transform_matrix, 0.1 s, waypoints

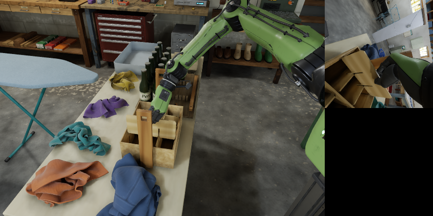R 462 -421 194, 49 -12 -86, 25 97 1, 0, tips 15 39 124, 23 54 125, 7 53 125, -10 43 56. Base. Camera 516 248 773, -11 -78 -61, -99 14 1
matrix: -0.836 0.247 0.491 0.462 0.217 0.969 -0.117 -0.421 -0.505 0.009 -0.863 0.194; gripper: 0.000; thumb: 0.015 0.039 0.124; index: 0.023 0.054 0.125; middle: 0.007 0.053 0.125; ring: -0.010 0.043 0.056
base: 0.000 0.000 0.000

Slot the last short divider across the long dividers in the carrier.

matrix: -0.836 0.243 0.492 0.463 0.217 0.970 -0.111 -0.421 -0.504 0.014 -0.864 0.171; thumb: 0.014 0.051 0.119; index: 0.023 0.049 0.123; middle: 0.005 0.047 0.122; ring: -0.010 0.042 0.056
base: 0.000 0.000 -0.001
